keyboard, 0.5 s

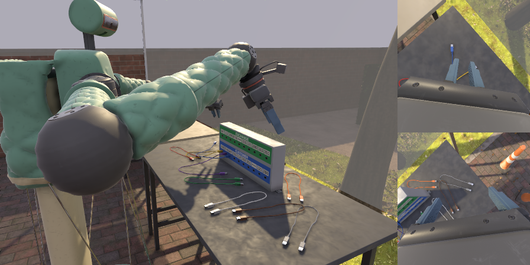R 216 187 733, 50 87 -3, -6 0 -100, 110. L 110 364 1660, 26 86 44, 86 0 -51, 24. Base. Camera 590, 0 28 96, 100 2 0

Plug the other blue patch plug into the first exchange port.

R> w1 L> a6 f96 w81 q10
